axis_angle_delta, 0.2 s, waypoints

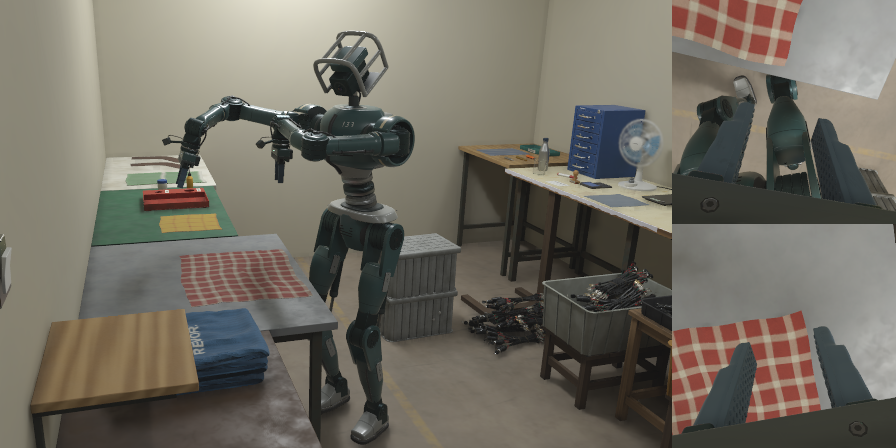R 569 -348 1088, 27 -14 -95, -47 -88 -1, 44. L 248 -171 1088, 5 -2 -100, -47 -88 -1, 44. Base. Camera 1812 1632 1639, -69 -66 -29, -70 72 2

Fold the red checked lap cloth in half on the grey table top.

right position: 0.0 0.0 -0.8
left position: 0.0 0.0 -0.8
base: 0.0 0.0 0.0
